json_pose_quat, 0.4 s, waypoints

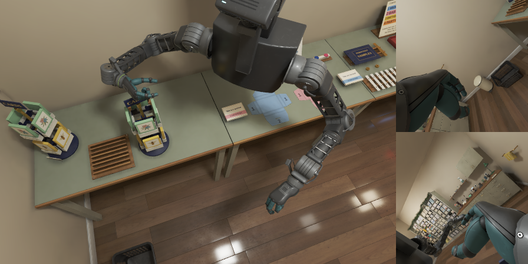R 308 -311 527, -53 84 -6, 84 54 0, 36, tips 15 12 124, 15 82 125, 7 43 75, -10 40 66. L 492 335 280, 42 20 -89, -76 60 -22, 24, tips 15 -27 125, 24 -66 126, 6 -66 125, -10 -40 66. Base. Camera 794 137 1311, -42 -21 -88, -43 90 -1
{"right": {"position": [0.308, -0.311, 0.527], "rotation": [0.600, -0.352, -0.639, -0.329], "gripper": 0.036, "thumb": [0.015, 0.012, 0.124], "index": [0.015, 0.082, 0.125], "middle": [0.007, 0.043, 0.075], "ring": [-0.010, 0.040, 0.066]}, "left": {"position": [0.492, 0.335, 0.280], "rotation": [0.239, -0.445, 0.863, -0.007], "gripper": 0.024, "thumb": [0.015, -0.027, 0.125], "index": [0.024, -0.066, 0.126], "middle": [0.006, -0.066, 0.125], "ring": [-0.010, -0.040, 0.066]}, "base": [0.000, 0.000, 0.000]}

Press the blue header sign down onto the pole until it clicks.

{"right": {"position": [0.327, -0.295, 0.609], "rotation": [0.473, -0.423, -0.719, -0.283], "gripper": 0.039, "thumb": [0.015, 0.009, 0.124], "index": [0.015, 0.084, 0.125]}, "left": {"position": [0.493, 0.335, 0.281], "rotation": [0.240, -0.444, 0.863, -0.006], "middle": [0.006, -0.067, 0.125]}}
